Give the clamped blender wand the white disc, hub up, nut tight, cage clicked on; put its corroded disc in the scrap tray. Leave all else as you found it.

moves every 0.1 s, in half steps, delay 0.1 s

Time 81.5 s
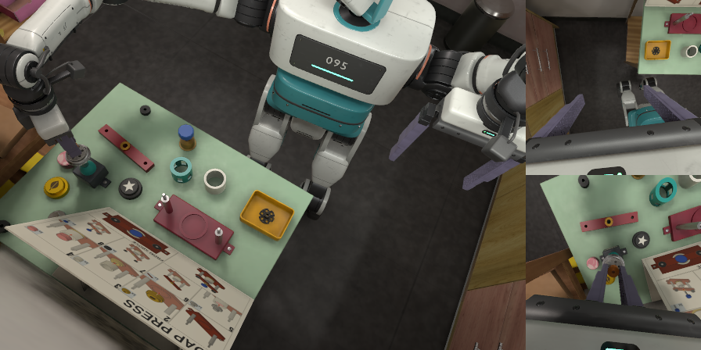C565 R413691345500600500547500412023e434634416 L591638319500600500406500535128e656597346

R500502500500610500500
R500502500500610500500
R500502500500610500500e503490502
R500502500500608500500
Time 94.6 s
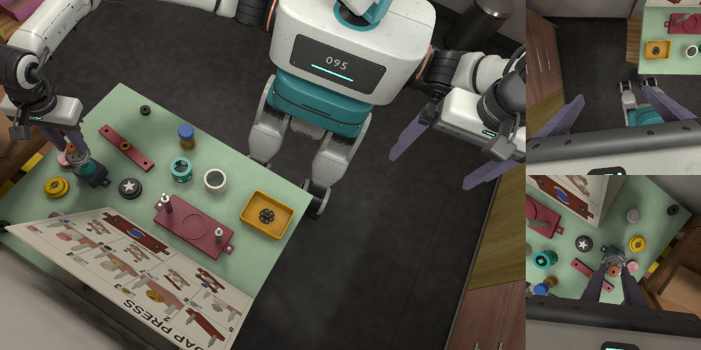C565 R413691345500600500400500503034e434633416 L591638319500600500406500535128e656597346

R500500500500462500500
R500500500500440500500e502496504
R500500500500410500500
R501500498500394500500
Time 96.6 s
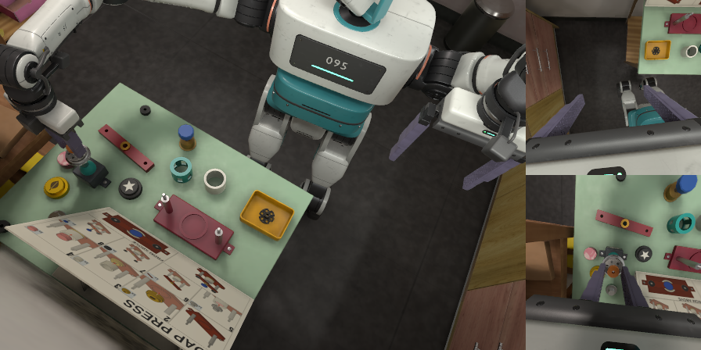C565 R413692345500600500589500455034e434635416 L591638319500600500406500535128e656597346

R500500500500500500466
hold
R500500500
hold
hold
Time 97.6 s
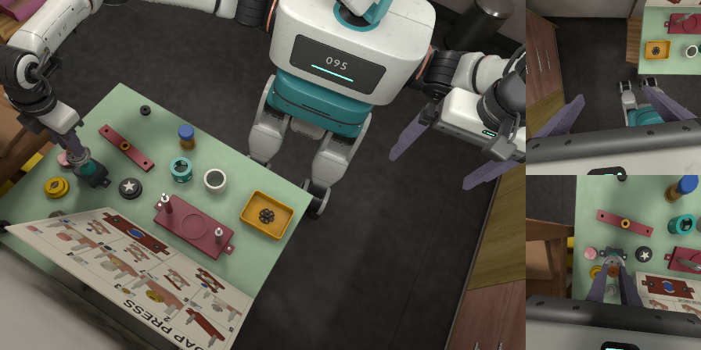C565 R413692345500600500579500439024e434635416 L591638319500600500406500535128e656597346

R500500500500604500500e502492501
R500500500500582500500
R500500500500552500500
R500500500500538500500
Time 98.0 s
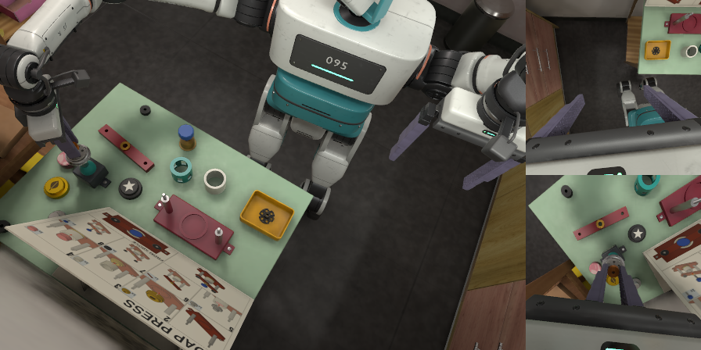C565 R413692345500600500524500403024e434634416 L591638319500600500406500535128e656597346

R500500500500536500500
R500500500500534500500
R500500500500536500500
R500500500500558500500
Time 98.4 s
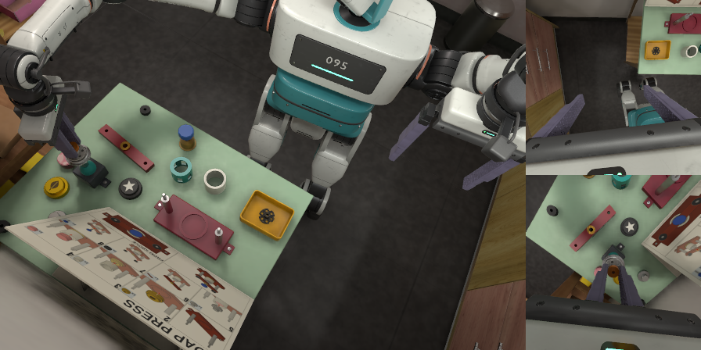C565 R413692345500600500497500400024e434634416 L591638319500600500406500535128e656597346

R500500500500586500500
R500500500500602500500e502494501
R500500500500606500500
R500500500500606500500
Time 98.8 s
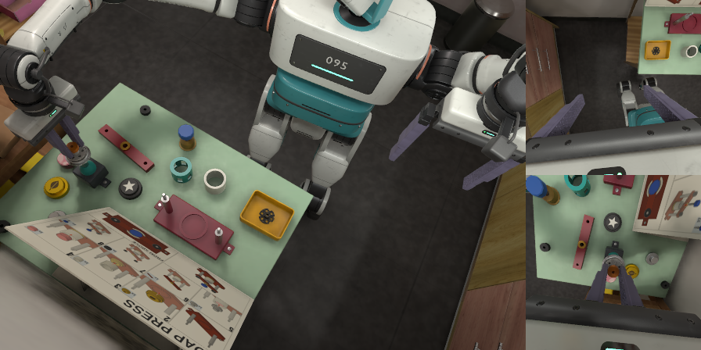C565 R413692345500600500437500423024e434634416 L591638319500600500406500535128e656597346

R500500500500604500500
R500500500500580500500e503490502
R500500500500552500500
R500500500500538500500
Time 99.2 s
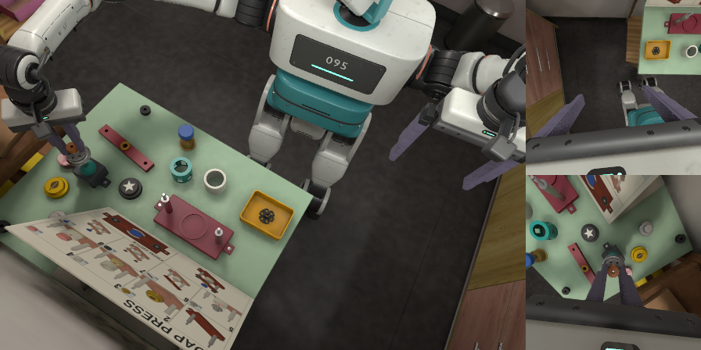C565 R413692345500600500402500479024e435632416 L591639319500600500406500535128e656597346

R500500500500536500500
R500500500500534500500
R500500500500536500500
R500500500500558500500
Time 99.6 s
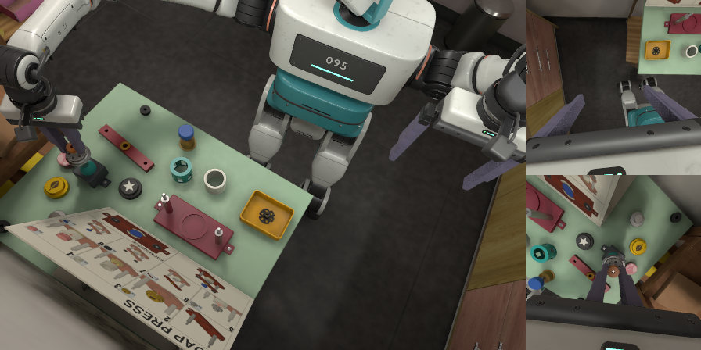C565 R413692345500600500400500506024e435632416 L591638319500600500406500535128e656597346

R500500500500586500500
R500500500500602500500
R500500500500606500500
R500500500500606500500e503492502
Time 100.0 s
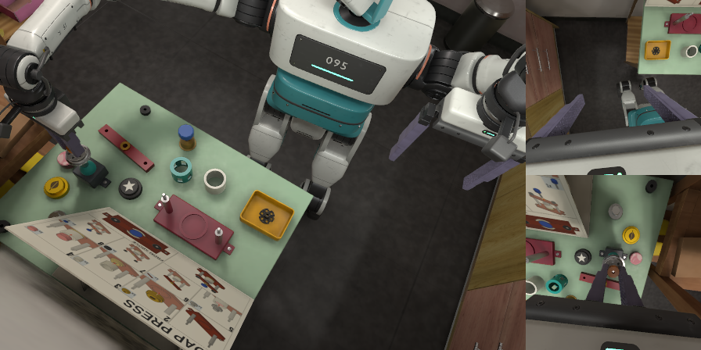C565 R413692345500600500425500566024e435632416 L591638319500600500406500535128e656597346

R500500500500606500500
R500500500500492500500
hold
hold
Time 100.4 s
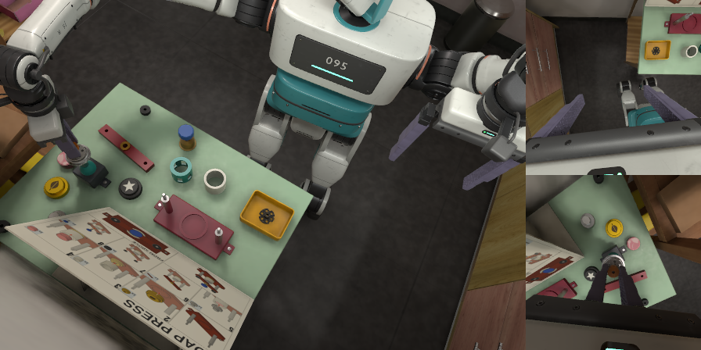C565 R413692345500600500446500584023e435632416 L591638319500600500406500535128e656597346

hold
hold
R500500500500518500500
R500500500500538500500
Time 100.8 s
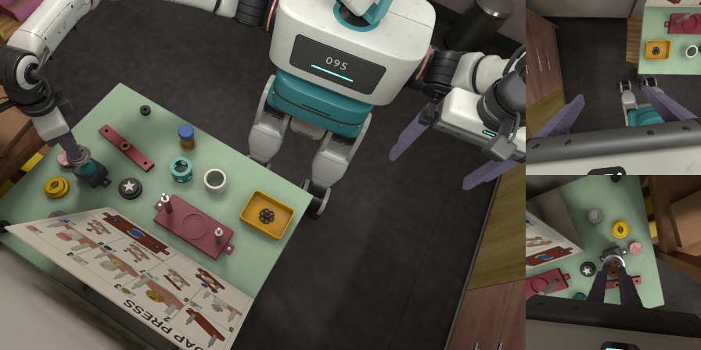C565 R413692345500600500447500585022e435632416 L591638319500600500406500535128e656597346

R500500500500550500500
R500500500500552500500
R500500500500482500500
hold
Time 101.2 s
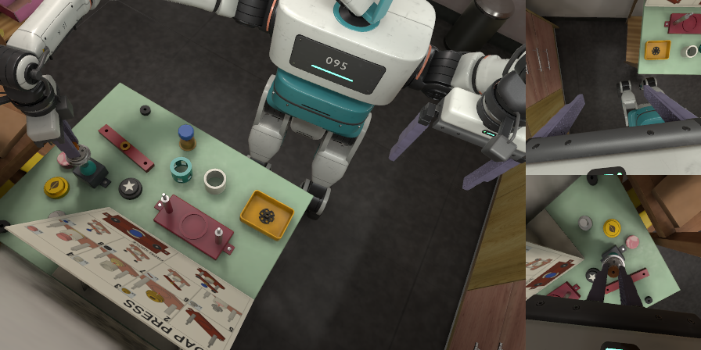C565 R413692345500600500462500592023e435632416 L591638319500600500406500535128e656597346

hold
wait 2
R502500501500494500511
hold
hold
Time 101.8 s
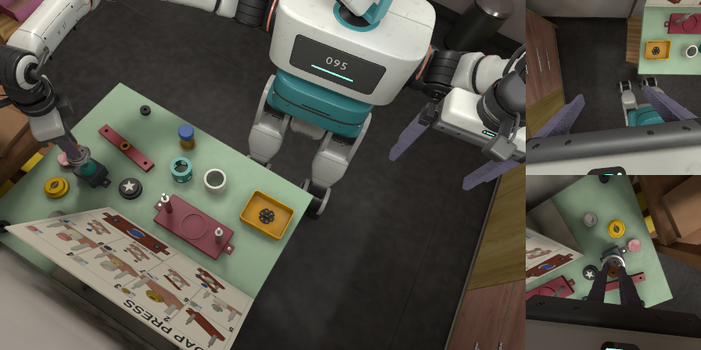C565 R413692344500600500457500590023e435632416 L591638319500600500406500535128e656597346

R500500500
R498492499500498500505
R498478499
R509470502500500500508
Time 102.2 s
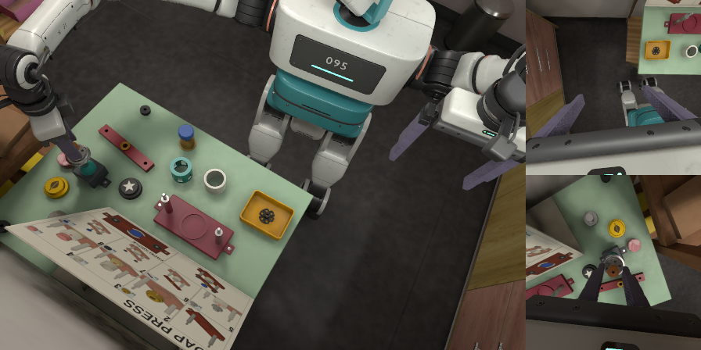C565 R413690345500600500455500589038e435632416 L591638319500600500406500535128e656597346

R522472507500498500500
R546484516500496500510
R574502523500492500500
R595516524500488500507e494502536
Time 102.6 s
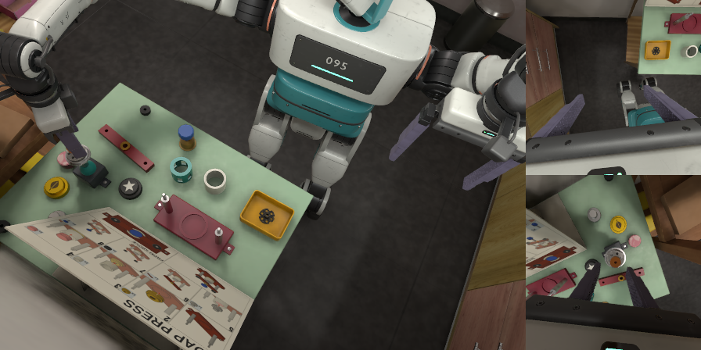C565 R419686346500600500453500589056e435631419 L591638319500600500406500535128e656597346

R604524521501488498500
R604532516501486498508
R604538511501486498500
R603544505500486497505
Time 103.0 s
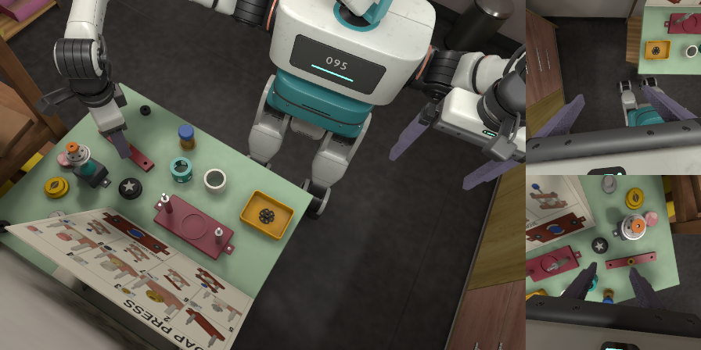C565 R443692351499600500444499583071e434632425 L591638319500600500406500535128e656597346

R600550500500486497500
R592556496501486498500
R579562494501488498500e506496464
R557558492500492497500
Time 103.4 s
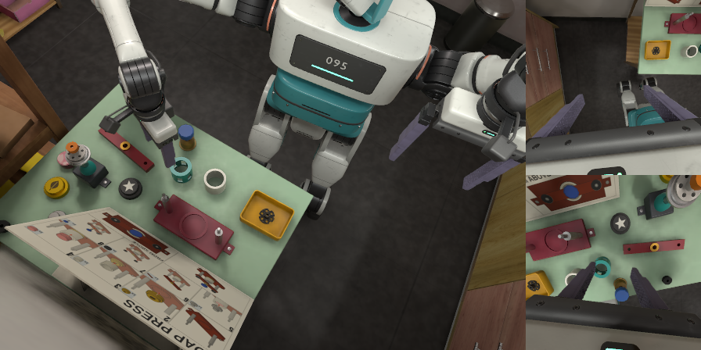C565 R462701351499600500437499577076e434633420 L591638319500600500406500535128e656597346

R531544496
R511528499498498499500
R503512500
hold
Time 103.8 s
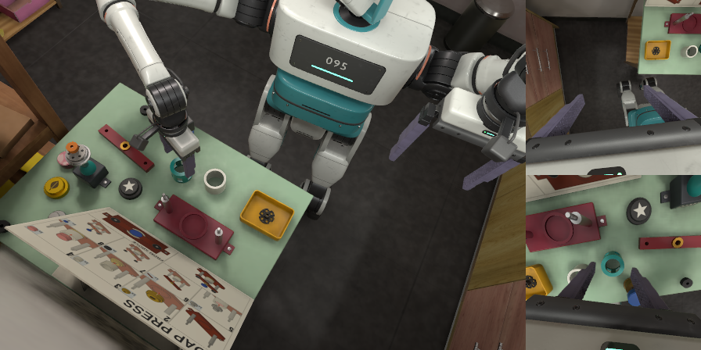C565 R470712350500600500433500575076e435634415 L591638319500600500406500535128e656597346

hold
R498512499500500500492
R498528496
R500546497
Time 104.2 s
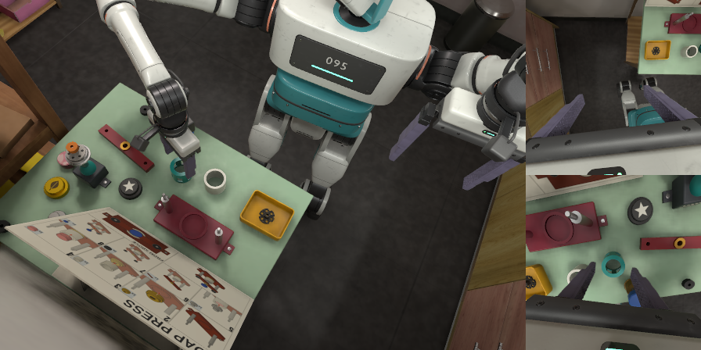C565 R470714350500600500433500575076e434635415 L591638319500600500406500535128e656597346

R500558500
R500552500500500500500
R500536500
R500516500
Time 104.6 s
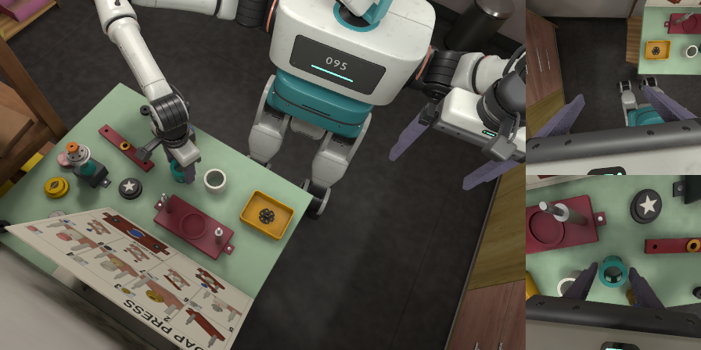C565 R470725350500600500433500575068e434638412 L591638319500600500406500535128e656597346

R500504500
hold
R500500500500500500471
hold
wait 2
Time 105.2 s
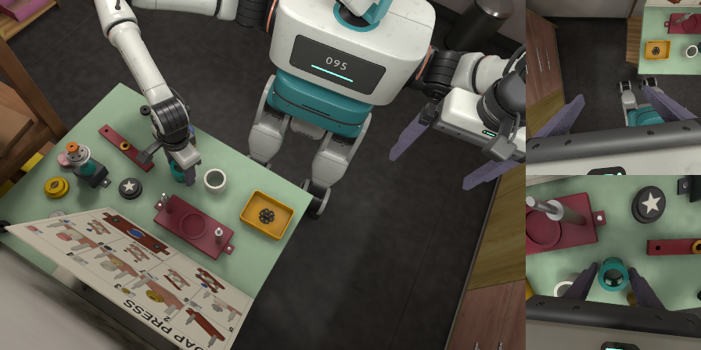C565 R470726350500600500433500575068e434639412 L591638319500600500406500535128e656597346

hold
hold
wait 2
R500488500
R497470500e501482508
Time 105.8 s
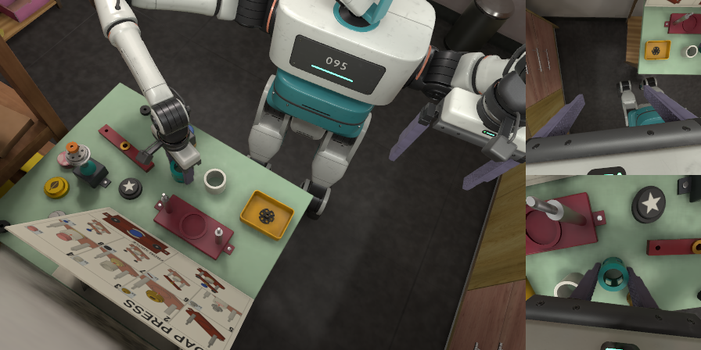C565 R470726350500600500433500575055e434638413 L591638319500600500406500535128e656597346

R484448498
R467430497
R450424496
R437424493
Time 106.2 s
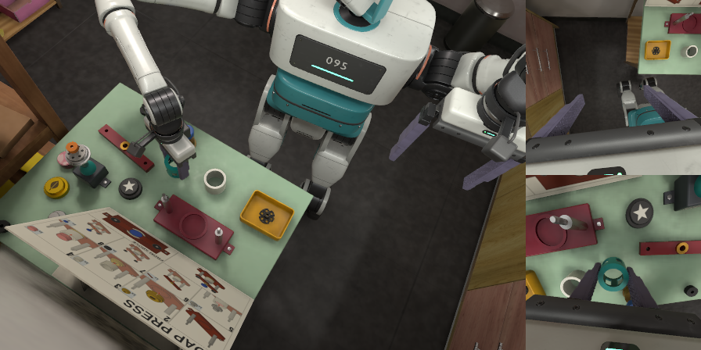C565 R465713349500600500433500575055e434634418 L591639319500600500406500535128e656597346

R428428491
R424432493
R421436494
R417438493
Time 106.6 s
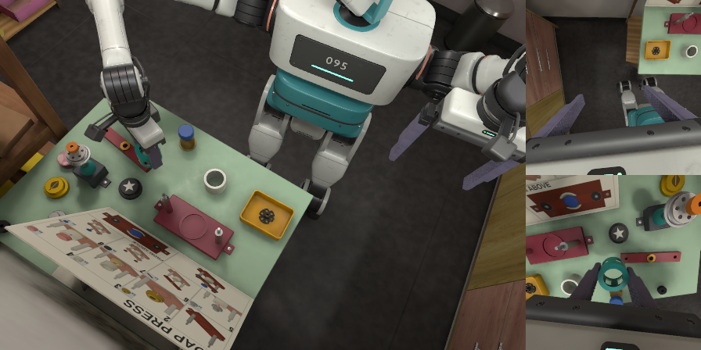C565 R449697348501600500433500575055e434633421 L591639319500600500406500535128e656597346

R415442492e505482497
R413446490e507480491
R411452491e508484483
R408462491e509486476
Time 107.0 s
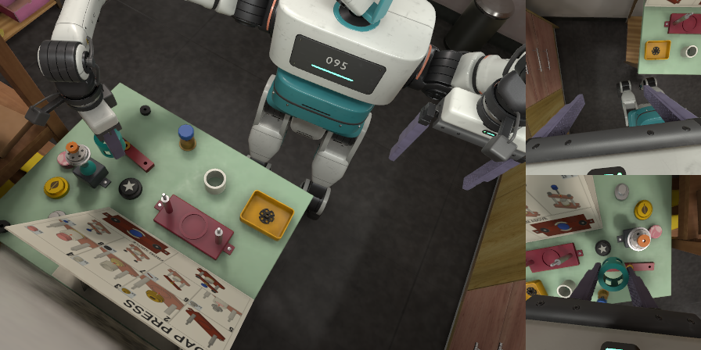C565 R430685346501600500433501575055e435629419 L591639319500600500406500535128e656597346

R419482492
R437502493
R462518496
R486524499
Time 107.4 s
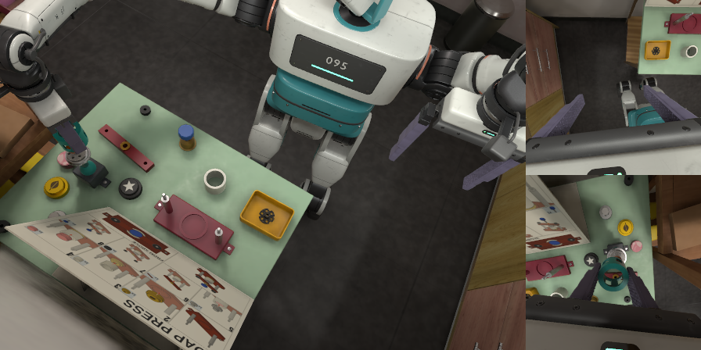C565 R414682345501600500433500575055e436629415 L591638319500600500406500535128e656597346

R497516500
R500506500
hold
hold
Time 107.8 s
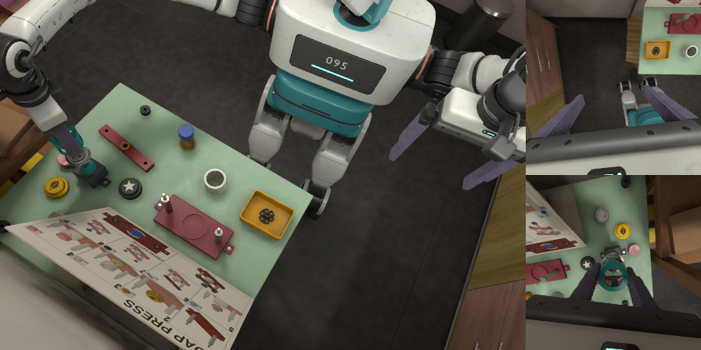C565 R413684344500600500433500575055e436630415 L591638319500600500406500535128e656597346

R500510500
R500522500
R500534500
R500542500
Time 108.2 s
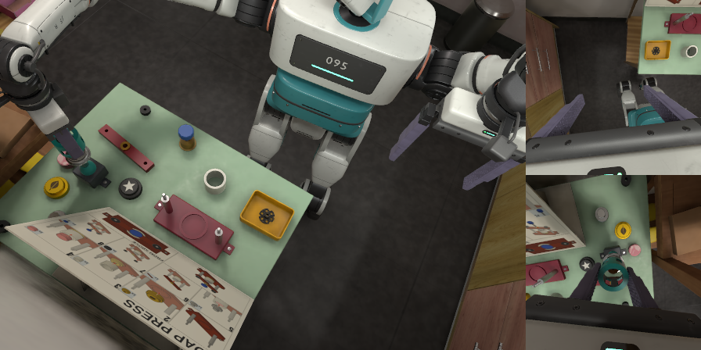C565 R413689344500600500433500575055e435631416 L591638319500600500406500535128e656597346

R502536501
R500528500
R500522500
R500522500
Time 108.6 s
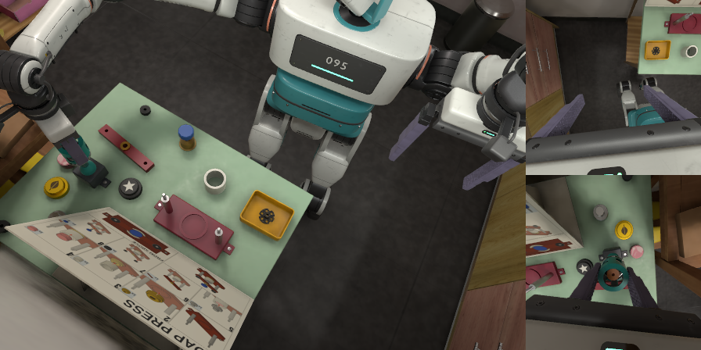C565 R413696345500600500433500575055e434634416 L591638319500600500406500535128e656597346

R500522500
R502530501
R500538503
R500544503
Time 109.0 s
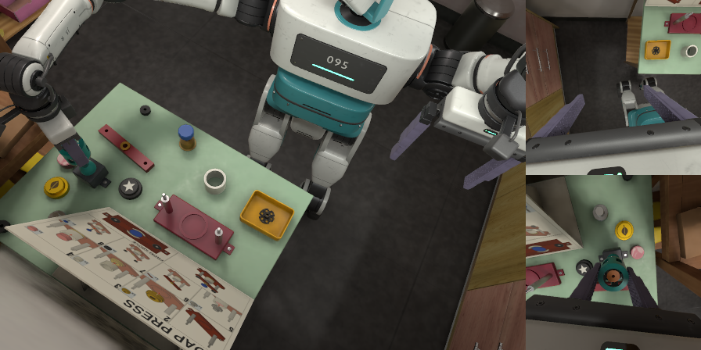C565 R413696344500600500433500575055e434634416 L591638319500600500406500535128e656597346

R500546503
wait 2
R500540503
R500532503
R500522503
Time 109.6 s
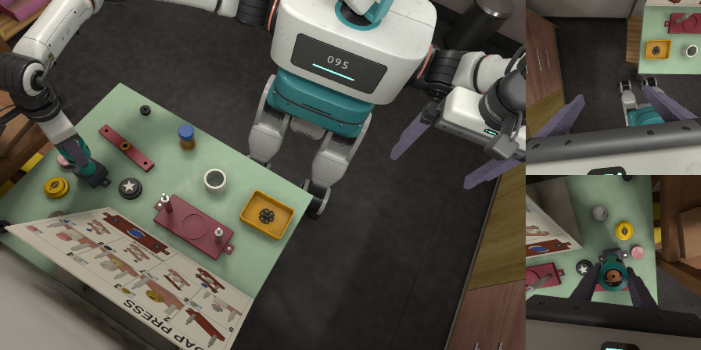C565 R413696344500600500433500575055e434634416 L591639319500600500406500535128e656597346

R502512501
R502504501
R502498501
R502496501
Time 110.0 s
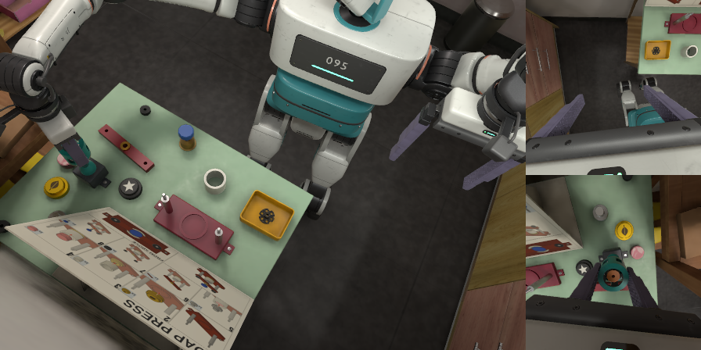C565 R413696344500600500433500575055e434634416 L591639319500600500406500535128e656597346

hold
hold
R500500500500500500500
hold
hold
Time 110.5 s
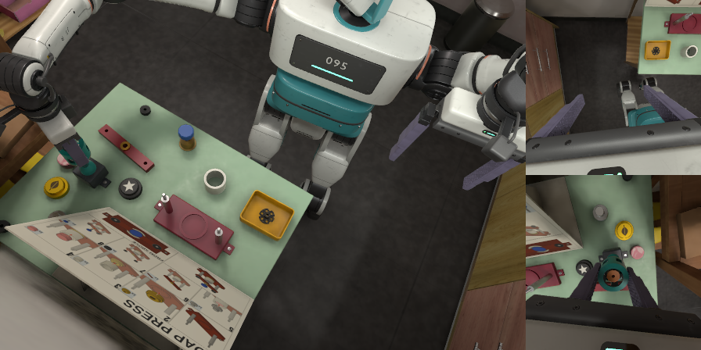C565 R413696344500600500433500575055e434634417 L591638319500600500406500535128e656597346

hold
R500500500500500500514
hold
hold
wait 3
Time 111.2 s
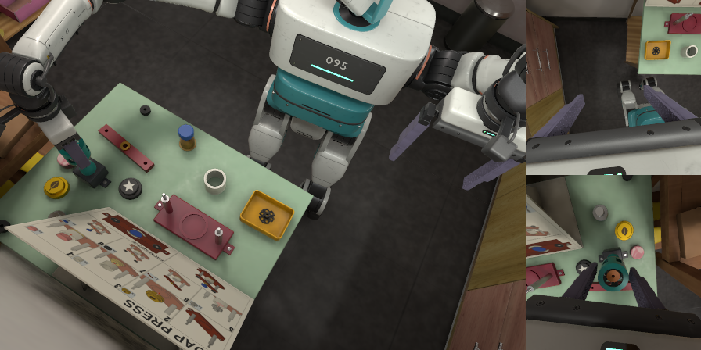C565 R413696344500600500433500575069e434634417 L591638319500600500406500535128e656597346

R502494501500500500510
R502482501
R499464502500500500514
R500446500
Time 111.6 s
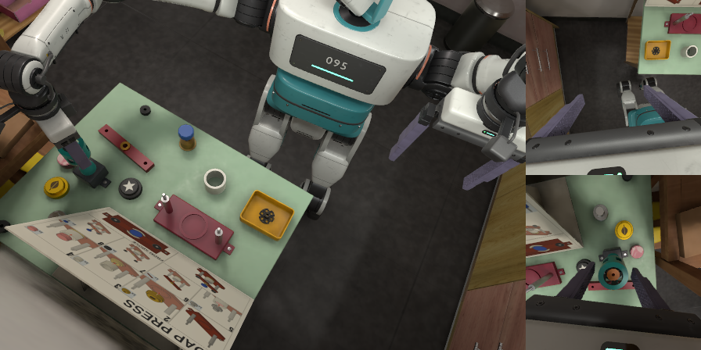C565 R413693345500600500434500575089e434633416 L591638319500600500406500535128e656597346

R508438503500500500504
R526440513
R545448523501500498504
R560458530
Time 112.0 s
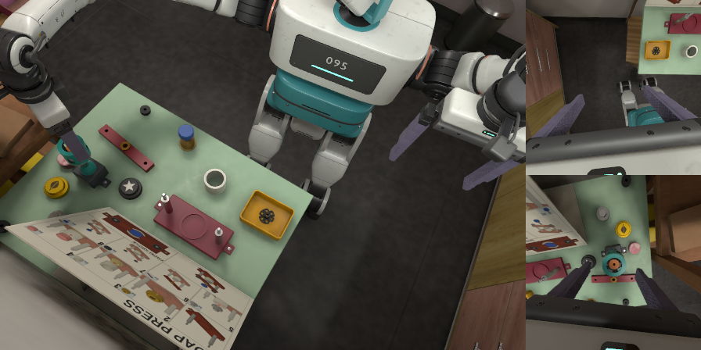C565 R417680347500600500433500575101e435629419 L591638319500600500406500535128e656597346

R560470530
R545480523
R526488513
R511496506
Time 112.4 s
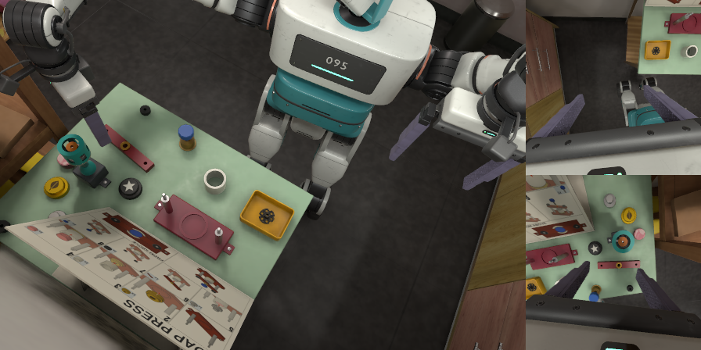C565 R428674352500600500433500575101e435629423 L591638319500600500406500535128e656597346

hold
R500500500500500500500
hold
hold
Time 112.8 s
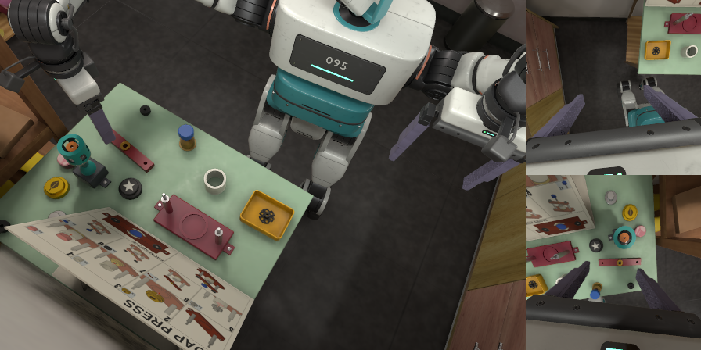C565 R429673352500600500433500575101e435629424 L591638319500600500406500535128e656597346

hold
hold
hold
hold
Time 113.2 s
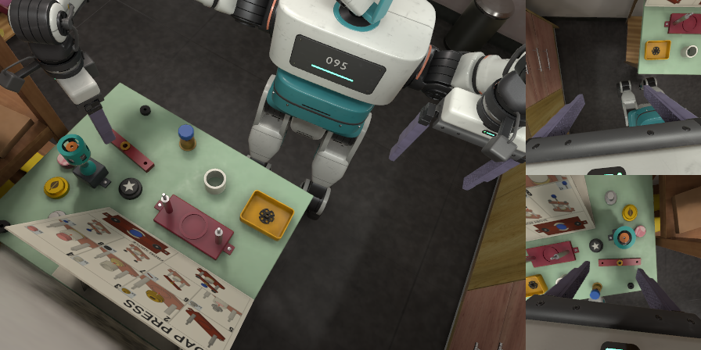C565 R429673352500600500433500575101e435629424 L591638319500600500406500535128e656597346

hold
hold
hold
hold
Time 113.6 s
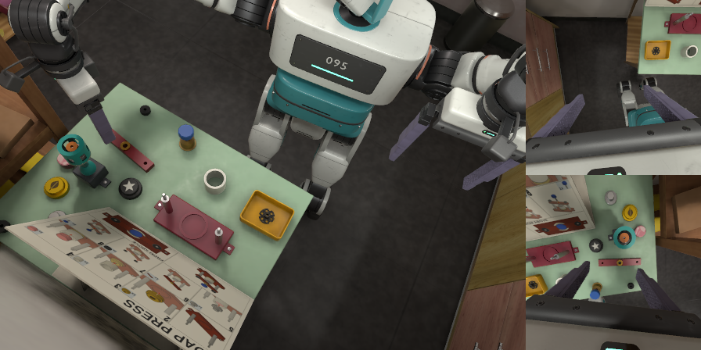C565 R429673352500600500433500575101e435629424 L591638319500600500406500535128e656597346

done
